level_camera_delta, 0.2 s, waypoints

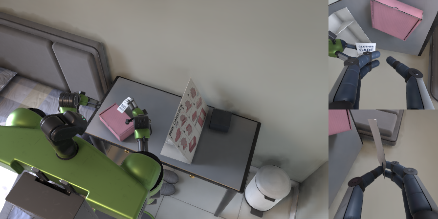R -172 1370 949, -42 15 89, -35 -94 0, 0, tips 0 -6 144, 12 6 146, -12 5 145. L -357 1345 925, 64 71 29, -67 33 66, 14, tips 0 16 145, 12 -15 147, -12 -15 147. Base. Camera 1633, 1 84 55, 100 -1 0

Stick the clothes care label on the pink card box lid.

R465531489499504500500t500521488i500482491m500480488 L516531484491530519501t500500500i500500500m500500500 B500500500
